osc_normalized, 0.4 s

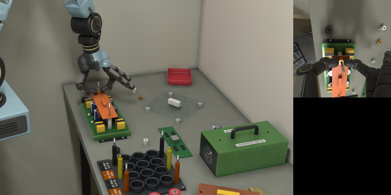R 521 138 77, 14 -3 -99, 96 -23 14, 12, tips 0 -21 158, 30 123 159, 0 14 160, -30 118 162. Base. Camera -179 -1329 922, 46 75 -47, 86 -52 2

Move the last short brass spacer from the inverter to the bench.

[-0.001, 0.003, 0.046, 0.000, 0.000, 0.000, 1.00, 0.000, 0.019, -0.006, 0.000, -0.056, 0.041, 0.000, -0.022, -0.008, 0.000, -0.061, 0.049, 0.000, 0.000, 0.000]
